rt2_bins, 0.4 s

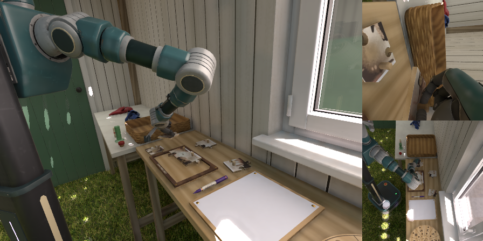R 449 -260 73, 57 -39 -72, 60 80 5, 1, tips 18 34 106, 20 56 108, 7 45 63, -10 43 56, -22 42 51. Base. Camera -378 -584 422, 91 29 -30, 28 -96 -9

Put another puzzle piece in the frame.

0 102 127 128 127 130 40 255 128 128 128 128 128 128 128 128 128 128 128 128 128 128 128 128 128 128
